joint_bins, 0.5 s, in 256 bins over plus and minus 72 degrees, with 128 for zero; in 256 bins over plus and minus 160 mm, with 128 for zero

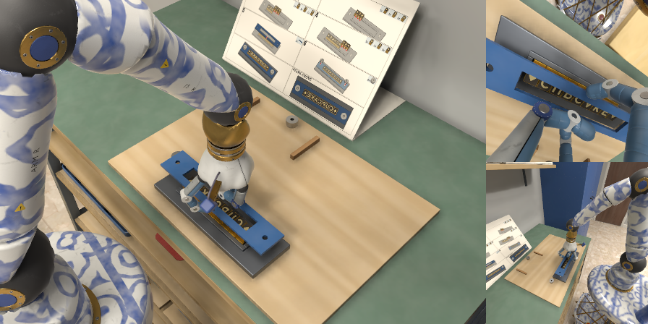R joints 22 15 26 128 -4 40 -92, 402 26 61, -1 7 -100, -15 99 7, 50, tips 0 25 103, 32 17 132, -33 16 132. Torso joints 521. Base. Camera 103 -476 778, 39 58 -72, 82 -58 -2

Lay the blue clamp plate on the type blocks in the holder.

127 130 127 129 126 126 129 61 128 128 128 128 128 128 128 128 128 128 128 128 128
